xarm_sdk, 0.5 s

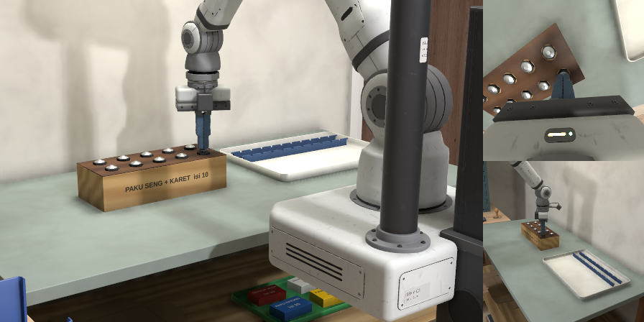R 588 40 99, 1 0 -100, -44 -90 0, 0. Base. Camera -813 948 506, 78 -56 -26, -58 -81 0
arm.set_servo_cartesian([587.6, 40.2, 99.1, -179.9, -0.7, -26.3])
arm.set_gripper_position(0)
base.move(0.0, 0.0, 0.0)

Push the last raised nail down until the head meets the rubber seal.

arm.set_servo_cartesian([587.7, 40.3, 71.9, -180.2, 0.1, -26.3])
arm.set_gripper_position(116)
base.move(0.2, 0.0, 0.0)
